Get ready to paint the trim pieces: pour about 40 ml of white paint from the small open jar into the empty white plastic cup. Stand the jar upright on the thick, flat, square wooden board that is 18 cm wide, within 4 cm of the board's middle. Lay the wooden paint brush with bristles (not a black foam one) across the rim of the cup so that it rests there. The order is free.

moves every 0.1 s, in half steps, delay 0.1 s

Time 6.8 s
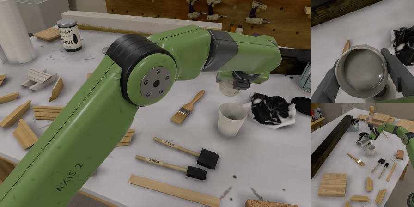C540 R560591384514568572598500481070

R505516503524500495500
R502512501520500496500
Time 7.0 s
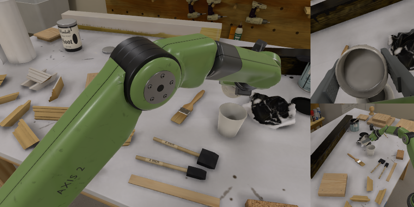C540 R561593384516560578598500480070

R501508502512500498500
R500502500
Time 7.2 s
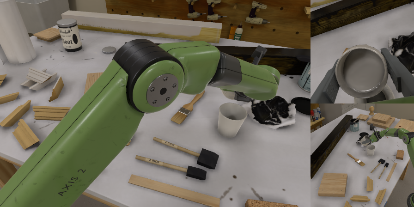C540 R562594384517554582598500480070

hold
hold
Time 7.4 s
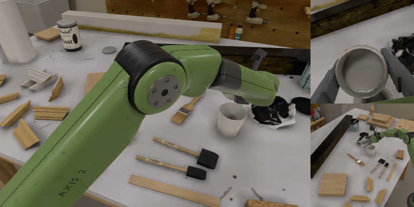C540 R562594384517552583598500480070

hold
hold
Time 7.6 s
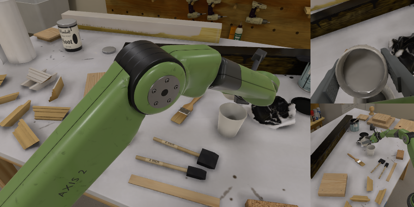C540 R562594384517552583598500480070

hold
hold
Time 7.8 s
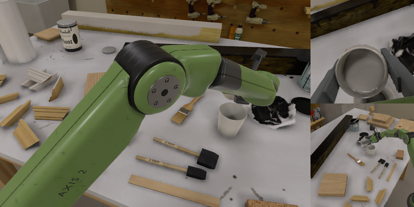C540 R562594384517552583598500480070

hold
R500502500506500498500
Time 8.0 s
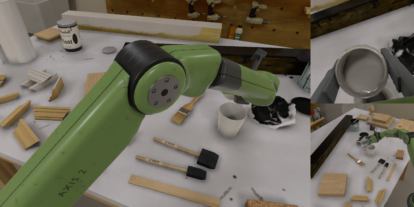C540 R562594384517552583598500480070

R500504500512500498500
R498506501516500497500
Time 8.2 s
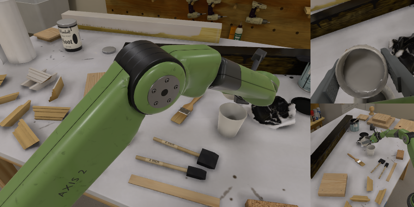C540 R562594384517551584598500480070

R499502502518500497500
R501500502520500496500
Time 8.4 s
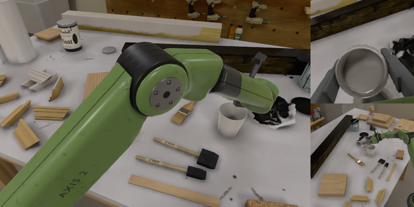C540 R562595384518547587598500480070

R502500499520500496500
R500498500522500495500
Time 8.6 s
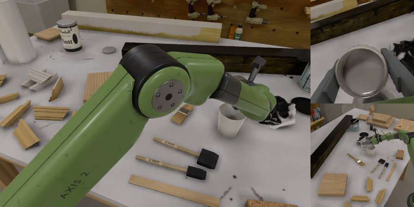C540 R561595384518540590598500480070

R500498500522500495500
R500498500520500496500
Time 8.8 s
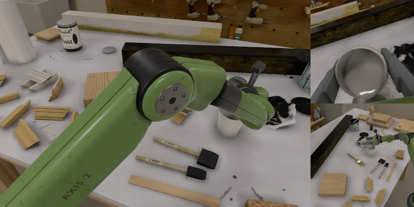C540 R562595384519534592598500480070

R499496498520500496500
R499496498518500497500
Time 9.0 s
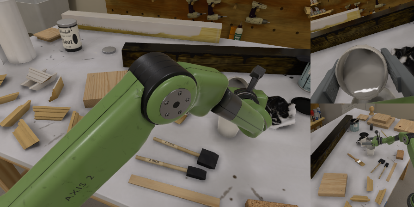C540 R562595384519527594598500480070

R499498498514500498500
R500498500
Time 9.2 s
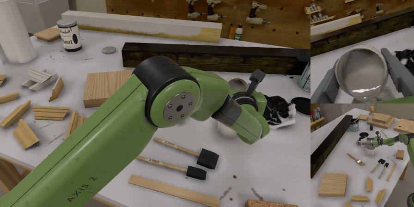C540 R562595384520520596598500480070

hold
hold
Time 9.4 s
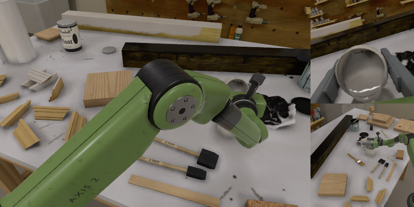C540 R562595384520517596598500480070

hold
hold
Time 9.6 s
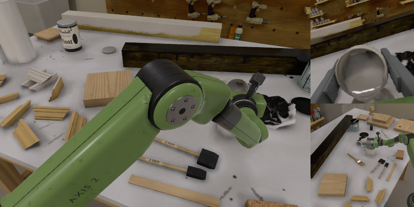C540 R562594384520517596598500480070

hold
R500500500502500499500
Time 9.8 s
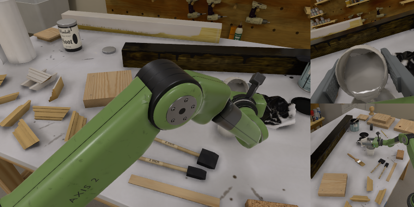C540 R562594384520517596598500480070

hold
hold
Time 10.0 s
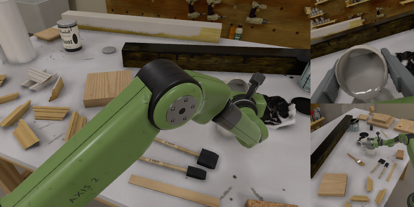C540 R562594384520517597598500480070

hold
hold
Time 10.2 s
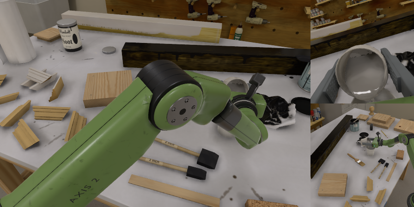C540 R562594384520516597598500480070

hold
hold
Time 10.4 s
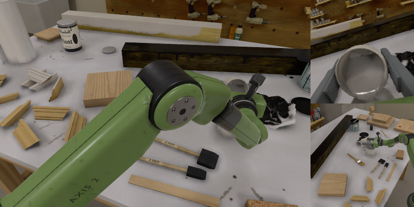C540 R562594384520516597598500480070

hold
hold
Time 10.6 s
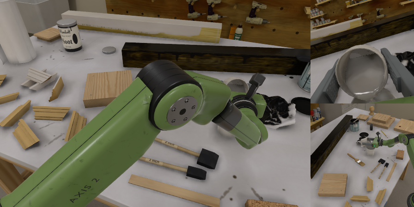C540 R562595384520516597598500480070

hold
hold
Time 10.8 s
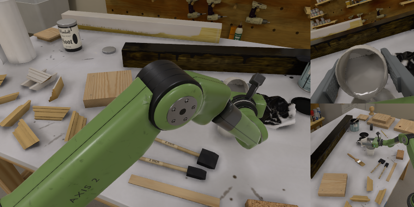C540 R562595384520516597598500480070

hold
hold
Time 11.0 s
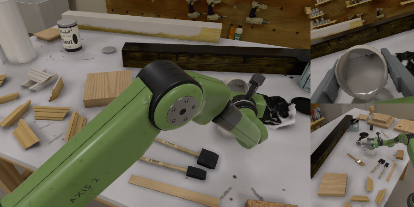C540 R562594384520516597598500480070

hold
hold
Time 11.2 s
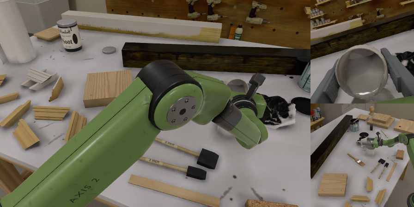C540 R562594384520516597598500480070

hold
hold
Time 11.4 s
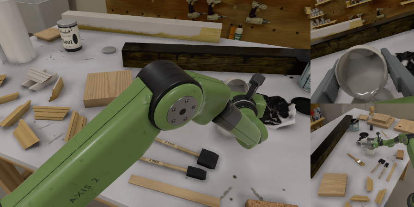C540 R562594384520516597598500480070

R500498500498500501500
R500500500488500502500
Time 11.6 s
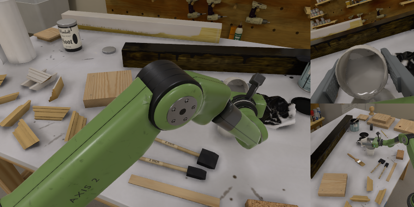C540 R562594384520516597598500480070

R498500501478500505500
R499498502471500507500
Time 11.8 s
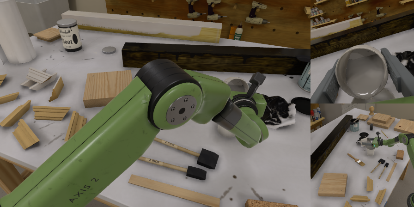C540 R562595384520519596598500480070

R500498500468500506500
R501492496468500506500
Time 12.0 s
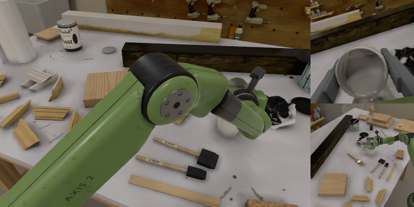C540 R561595384519529594598501480070

R499486490470500505500
R498474486473500506500
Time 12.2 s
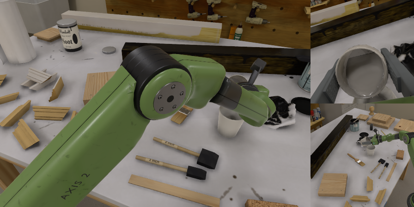C540 R561594384518540590598500480070

R491470486473500506500
R477472492472498504500
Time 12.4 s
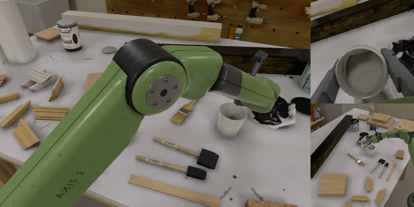C540 R561592383517549585598500480070

R456478501473496502500
R428492518477490501500
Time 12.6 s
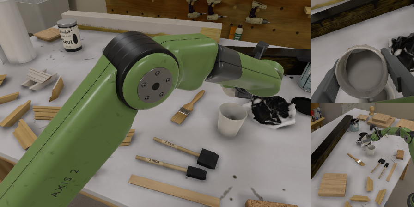C540 R559589382516557580598500481070

R406504533481486500500
R393512541483484499500
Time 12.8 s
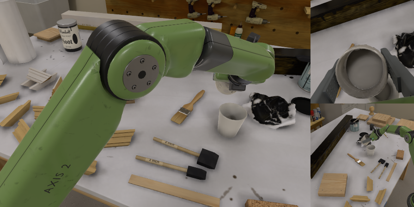C540 R553588383514564576599498483070

R393514541483484499500
R391514542484484501500
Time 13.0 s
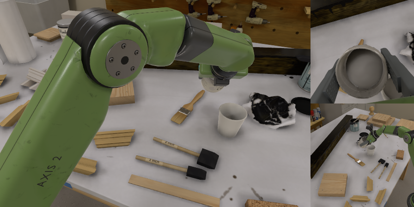C540 R542589387510568572599497489070

R391514542484484501500
R391514542483484499500
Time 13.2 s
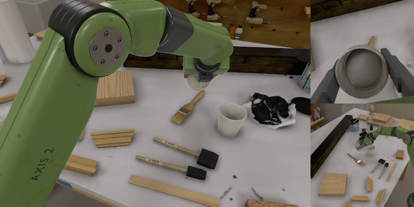C540 R532590392506572569600496494070

R393512541485484498500
R393512541485484498500
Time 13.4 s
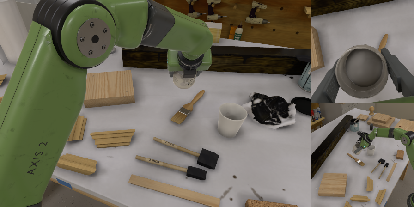C540 R521592396503576564600496500070

R393512541484484501500
R394512543484484501500
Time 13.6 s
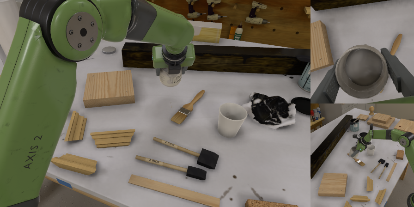C540 R510593400500580560600495506070

R391512542485484498500
R391512542485484498500
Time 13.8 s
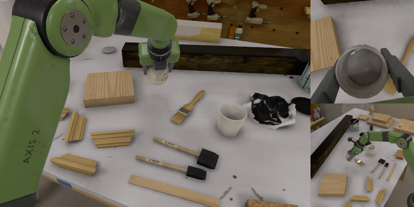C540 R499594404497583555599496511070

R393512541485484498500
R395512541484484501500
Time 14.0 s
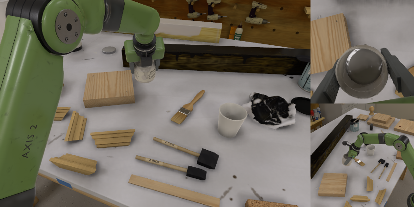C540 R488596409495586550598496517070

R393512541485484500500
R395514541485484498500
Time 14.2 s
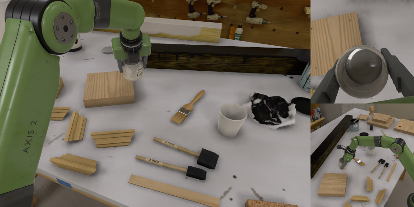C540 R478597413492589545597497523070

R398520542485484498500
R416540540487488500500
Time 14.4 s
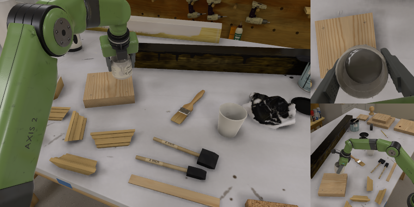C540 R467598417490591540596498528070

R436560536492492500500
R466564527496494501500
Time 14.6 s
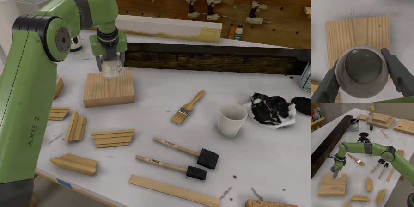C540 R458602421489593534594499533070

R488554516
R500538508500500500500
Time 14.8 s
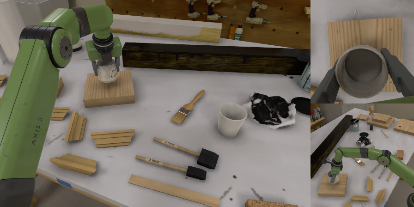C540 R453609424488594532594500535070

R502526501
R500512500
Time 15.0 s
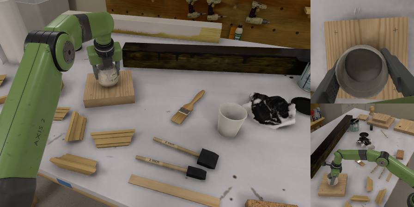C540 R453613425488594532594500535070

R500504500
hold
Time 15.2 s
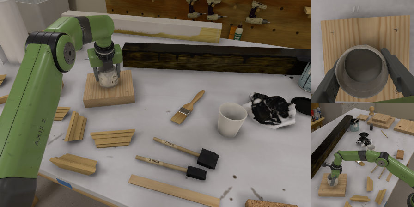C540 R454614425488594532594500535070

hold
R500502500500500500534
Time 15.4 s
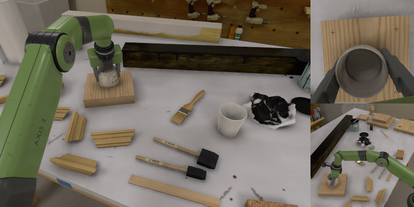C540 R453615425488594532594500535070

hold
hold
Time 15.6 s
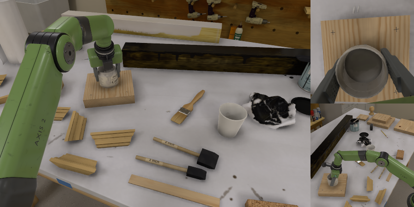C540 R453615425488594532594500535070

hold
hold
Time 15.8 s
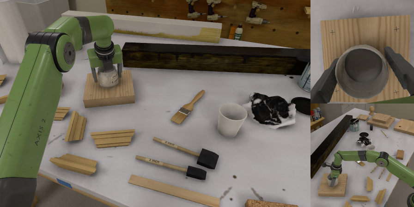C540 R453615425488594532594500535090

hold
R500498500
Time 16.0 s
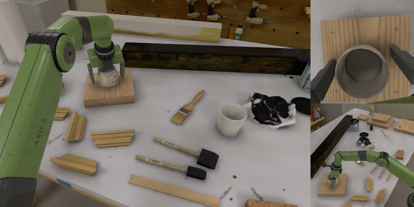C540 R453615425488594532594500535104

hold
hold
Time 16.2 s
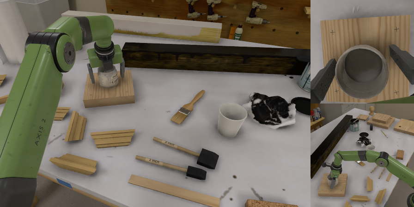C540 R453615425488594532594500535104

hold
R501480496500502500500
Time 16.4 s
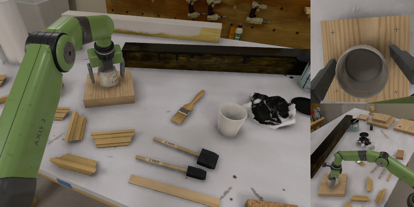C540 R453615425488594532594500535104

R501456491500504500500
R502426487501506502500
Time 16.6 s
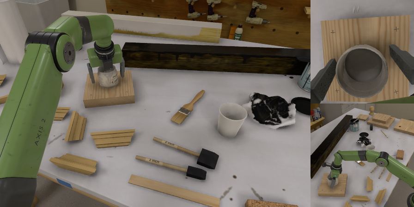C540 R453614425488594532594500534104

R507412483501508502500
R522410476501516502500
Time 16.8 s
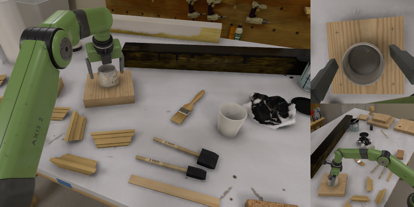C540 R454607424489594533595500532104

R541426471498522501500
R571464466499528502500
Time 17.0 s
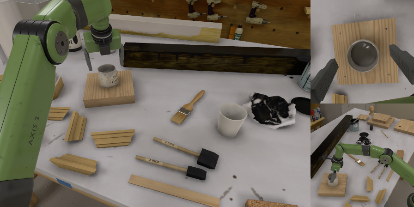C540 R455597422490594534596500528104

R593502463499534502500
R605524459501536502500
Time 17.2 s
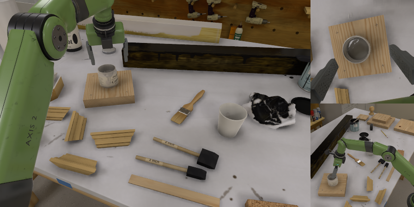C540 R462592418492594534598501519104

R605528461501538502500
R605528461501536502500
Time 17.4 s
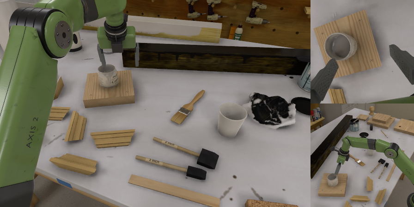C540 R472595414496594535600502506104

R605528461499536502500
R607526459501538502500
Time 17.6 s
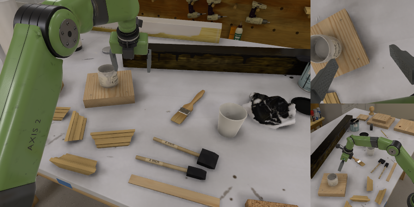C540 R483597410499594535600503493104

R607528459501538502500
R605528459501536502500
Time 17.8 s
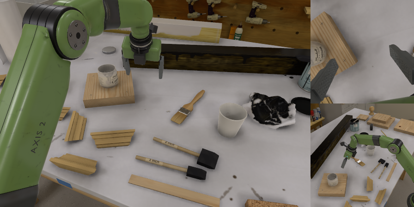C540 R494600406503594535598504480104

R605528461499536502500
R605528459499538502500
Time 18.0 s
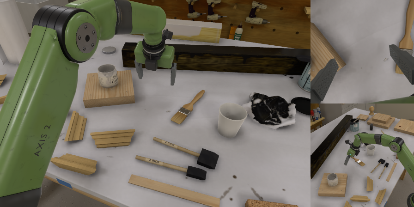C540 R504603402507593535595505468104

R603530460501536502500
R588544467500530500500
